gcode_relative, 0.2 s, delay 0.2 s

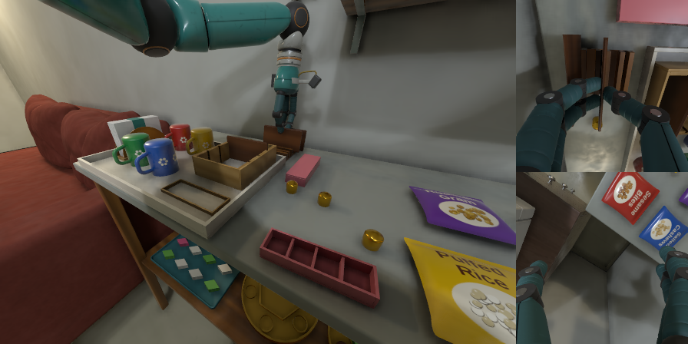R 427 -276 221, -1 0 -100, 64 77 -1, 126, tips 0 -75 146, 12 74 147, -12 74 147. L 565 353 75, -9 -2 -100, -97 -22 9, 0, tips 0 8 145, 12 -7 146, -12 -8 146. Base. Head 44 28. Camera 166 63 193, 64 61 -47, 69 -72 0

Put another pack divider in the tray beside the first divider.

T2 G91 G1 X-26.3 Y0.6 Z28.4 A0.5 B-1.8 C0.0 S0.0
